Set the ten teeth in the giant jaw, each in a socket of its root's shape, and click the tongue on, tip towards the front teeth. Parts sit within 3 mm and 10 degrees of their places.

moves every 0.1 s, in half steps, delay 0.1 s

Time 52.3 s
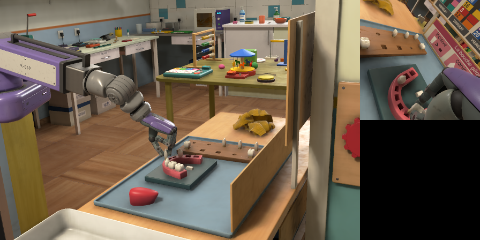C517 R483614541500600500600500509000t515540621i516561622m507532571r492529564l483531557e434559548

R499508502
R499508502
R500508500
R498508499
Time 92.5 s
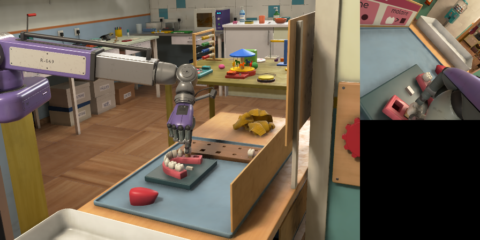C517 R500616553500600500477500403000t515533621i516563622m507532570r492529564l483531556e478561584

R498508499
R498508499t502510497
R498504499
hold
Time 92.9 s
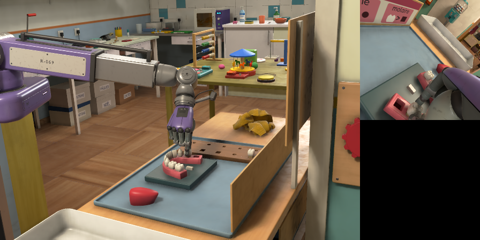C517 R500618553500600500477500403000t516533621i516563622m507532570r492529564l483531556e478563584

hold
R498500499t501506499i501494499
R498502499t500501500i500501500r500500501
Rt500499500r500500501
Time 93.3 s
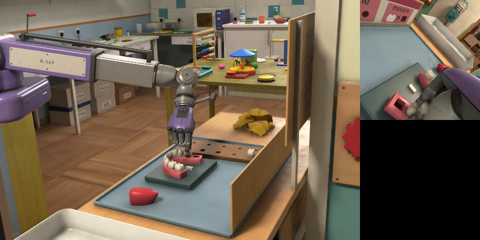C517 R500618553500600500477500403001t516532622i516563622m507532570r492529564l483531556e478563584

Ri500501500r500500499
Rt500499499i500501500r500500499
Ri500501500
Rt500495500i500505501m500500501r500500501
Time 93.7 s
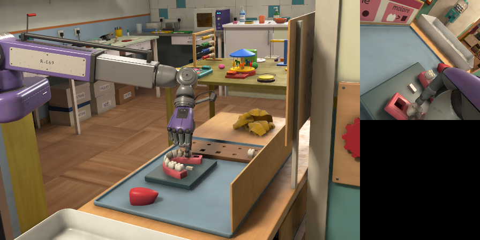C517 R500618553500600500477500403003t515530621i516565622m507532570r493529564l483531557e478563584

Rt500492501i499507501m500500503r499500503l500500502
Ri499507501m500502510r499501510l500500509
R498488499i499504500m500501508l500499509
R498472499m500503511l500501509
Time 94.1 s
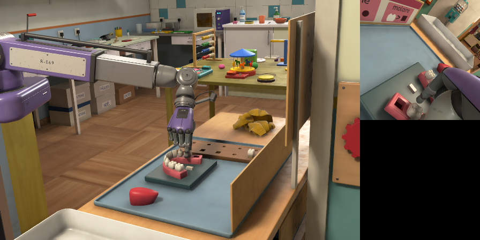C517 R500618553500600500477500403014t515523622i516572623m507533576r492529571l483531562e478563584

R507460501500490500500r500501503
R520460504500474500500t500503500i500498500m500503507r500501503l500502504
R535468508500464500500i500497500m500501503
R545480508500462500500m499501502l500501502
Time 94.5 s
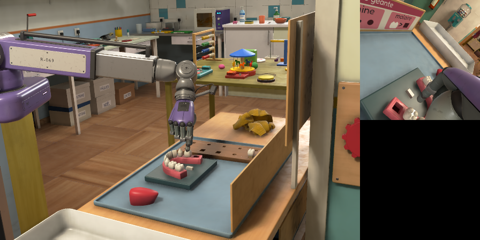C517 R503611554500600500489500401015t515524622i515572623m507536585r492531577l482532568e477557585

R552490509498462499500l500500502
R553496507498462499500
R553500507500462500500m500500501
R552500509501462498500
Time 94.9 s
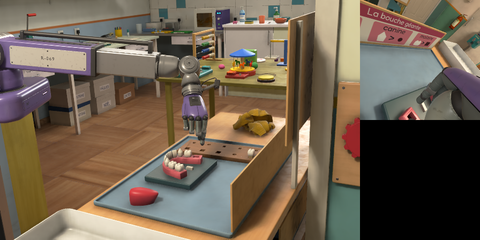C517 R513609555499600500516500401012t515525622i515570623m506536586r492531578l482532570e481556585

R552500509501462498500
R552500509500462497500
R552500509500462497500
R552500509501462498500
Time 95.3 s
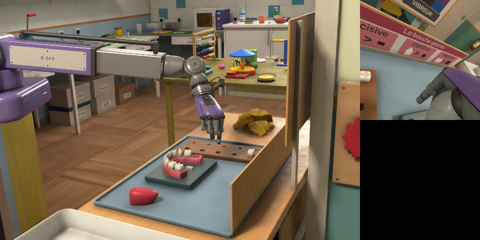C517 R525610557500600499542500409012t515525622i515570623m506536587r492531578l482532570e486556584

R553500507501462498500
R553500507501462498500
R553500507501460498500
R553500507501460498500
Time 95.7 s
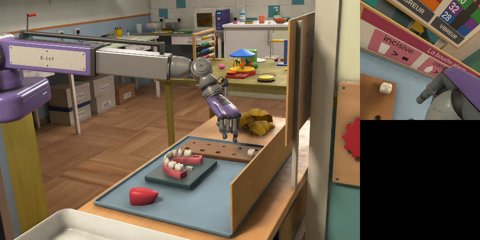C517 R536610559499600500565500424012t515525622i515570623m506536587r492531578l482532570e491557581

R552502509501462498500
R551506508501462498500
R543514507501466498500
R530522504501472498500
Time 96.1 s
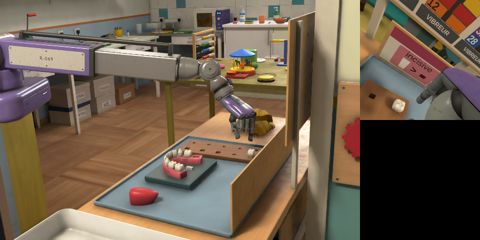C517 R547611561499600500583500445012t515525622i515570623m506536587r492531578l482532570e498558577

R516520503501480498500
hold
hold
hold
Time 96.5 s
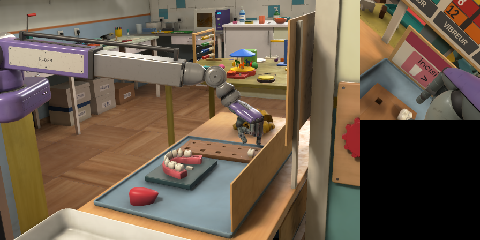C517 R551615561500600500589500455012t515525622i515570623m506536587r492531578l482532570e500561575

hold
R497516500
R497534500t500502500i500496500
R498540499t499505500i500492499
